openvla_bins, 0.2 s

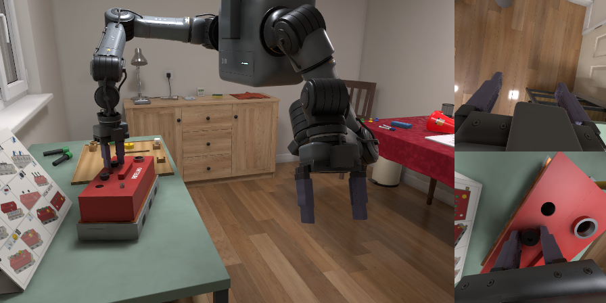R -359 33 1091, -1 95 30, 69 -22 69, 35. L 185 109 595, 4 99 -15, -95 0 -30, 94. Base. Camera 511, 1 -95 -31

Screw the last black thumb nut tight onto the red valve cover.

128 128 129 129 51 103 96 128 128 128 128 128 128 255 128 128 128
